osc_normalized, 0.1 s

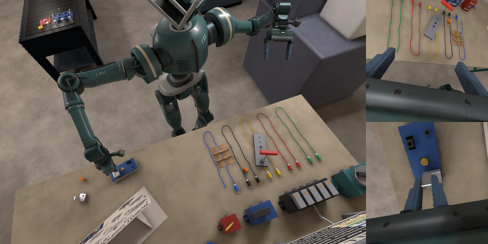R 268 -592 91, 1 1 -100, 100 -8 1, 17. L 343 339 321, 58 -45 -68, -42 -88 23, 110. Base. Camera 733 -415 1025, -44 23 -87, 56 83 -7

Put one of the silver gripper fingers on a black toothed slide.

[0.000, 0.001, -0.011, 0.000, 0.000, 0.000, 1.00, 0.000, 0.000, 0.000, 0.000, 0.000, 0.000, -1.00, 0.000, 0.000, 0.000]
